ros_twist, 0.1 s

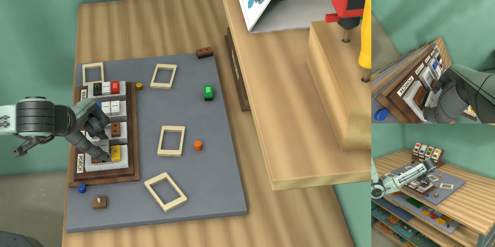R 487 -144 91, 49 -8 -87, 17 99 0, 23, tips 20 26 148, 20 83 150, 8 54 76, -14 51 67. Camera 460 -1171 1071, 16 72 -68, 96 -26 -5

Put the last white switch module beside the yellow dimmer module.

twist: {linear: {x: -0.001, y: 0.002, z: -0.007}, angular: {x: -0.09, y: -0.02, z: 0.00}}
gripper: {position: 0.008}
thumb: {thumb_x: 0.000, thumb_y: 0.000, thumb_z: 0.000}
index: {index_x: 0.000, index_y: 0.000, index_z: 0.000}
middle: {middle_x: 0.000, middle_y: 0.000, middle_z: 0.000}
ring: {ring_x: 0.000, ring_y: 0.000, ring_z: 0.000}
